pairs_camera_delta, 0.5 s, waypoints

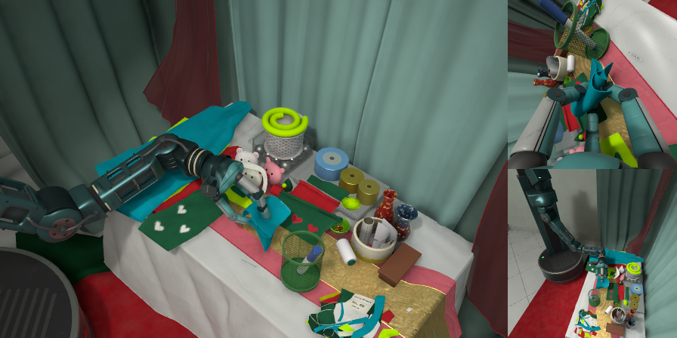R 15 97 1086, 71 70 10, -50 39 77, 6, tips 0 -11 154, 10 5 152, -10 6 153. Camera 891, 1 -72 -69

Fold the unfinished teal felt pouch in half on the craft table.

position x=-3 y=+9 z=+10 rotation rx=+0.0 ry=+0.2 rz=-0.1 grip=-6 thumb thumb_x=+0 thumb_y=+7 thumb_z=-3 index index_x=-1 index_y=+0 index_z=+0 middle middle_x=+1 middle_y=+0 middle_z=+0
